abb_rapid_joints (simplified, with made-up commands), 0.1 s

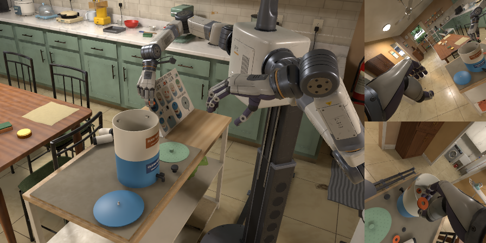R joints 98 76 -113 121 101 -42 -30, 430 -240 1152, 0 -1 -100, 40 92 0, 32, tips 15 24 125, 24 71 126, 6 70 126, -10 40 63, -21 40 56. L joints -3 70 53 108 115 -88 -24, 394 428 1432, 30 -28 -91, -66 63 -41, 50, tips 15 -14 125, 21 -79 125, 4 -79 125, -13 -80 121, -27 -82 110. Torso joints 922. Base. Camera 707 1023 1776, -28 -83 -49, -95 31 3
T_ROB_R: MoveAbsJ [97.9,75.5,-113.1,121.3,101.3,-42.2,-30.0], v10, fine, tool0;
T_ROB_R: g_MoveTo 31.9;
T_ROB_R: Set_thumb [15.0,23.6,124.8];
T_ROB_R: Set_index [24.2,70.8,125.8];
T_ROB_R: Set_middle [6.3,70.1,125.6];
T_ROB_R: Set_ring [-10.2,40.5,62.5];
T_ROB_R: Set_little [-21.4,39.6,56.4];
T_ROB_L: MoveAbsJ [-3.2,69.6,52.9,108.1,115.0,-88.2,-24.1], v10, fine, tool0;
T_ROB_L: g_MoveTo 49.9;
T_ROB_L: Set_thumb [14.8,-14.3,124.7];
T_ROB_L: Set_index [21.3,-79.5,125.4];
T_ROB_L: Set_middle [3.6,-78.9,125.3];
T_ROB_L: Set_ring [-12.7,-80.0,121.4];
T_ROB_L: Set_little [-27.4,-81.7,109.6];
Set_torso [921.8];
Set_base [0.0,0.0,0.0];

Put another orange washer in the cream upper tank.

T_ROB_R: MoveAbsJ [94.6,66.4,-109.5,114.5,113.1,-47.1,-48.8], v400, fine, tool0;
T_ROB_R: g_MoveTo 28.6;
T_ROB_R: Set_thumb [15.0,25.6,124.8];
T_ROB_R: Set_index [23.5,68.9,125.5];
T_ROB_R: Set_middle [6.3,68.6,125.3];
T_ROB_R: Set_ring [-10.2,40.2,63.7];
T_ROB_R: Set_little [-20.8,39.7,57.3];
T_ROB_L: g_MoveTo 49.8;
T_ROB_L: Set_thumb [14.7,-14.4,124.7];
T_ROB_L: Set_index [21.3,-79.4,125.4];
T_ROB_L: Set_middle [3.7,-78.6,125.3];
T_ROB_L: Set_ring [-12.6,-80.0,121.6];
T_ROB_L: Set_little [-27.5,-81.8,109.5];
Set_base [-0.1,-0.1,0.0];
